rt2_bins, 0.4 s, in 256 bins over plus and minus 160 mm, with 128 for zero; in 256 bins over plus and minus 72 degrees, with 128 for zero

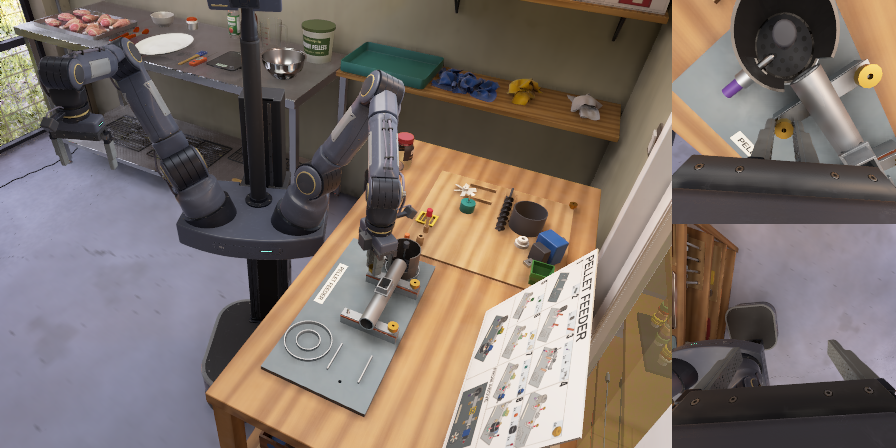R 298 -341 249, 0 0 -100, 0 -100 0, 110. L 386 376 62, 0 0 -100, 89 47 0, 22. Base. Camera 1293 298 910, -78 -2 -62, -7 100 5

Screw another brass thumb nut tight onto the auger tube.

0 128 128 128 128 128 128 0 128 128 128 128 127 42 222 128 128 128
